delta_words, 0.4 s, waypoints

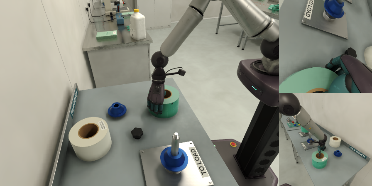R 71 578 658, 9 95 29, -27 30 -91, 38, tips 16 22 123, 20 75 126, 4 74 126, -13 69 122, -28 69 109. Base. Camera 637, -4 59 80, 100 6 0

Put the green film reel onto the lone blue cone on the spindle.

R up 60 near 10 tipaway 1 cw 8 close 15t500531490i500474493m500485495r501494498l500500500 B500500500
